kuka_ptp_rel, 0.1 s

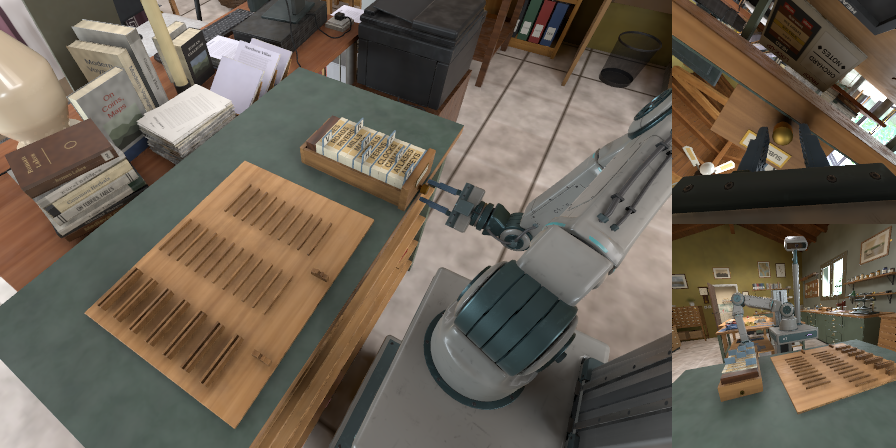R joints 109 70 17 121 82 73 131, 273 -360 15, 100 -5 0, 4 75 -66, 36. Torso joints 564. Base. Camera 156 260 697, 32 -50 -81, -86 -52 -2

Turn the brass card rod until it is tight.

PTP_REL {A1 1.54, A2 -0.19, A3 -0.71, A4 -0.06, A5 -1.95, A6 0.46, A7 0.64}
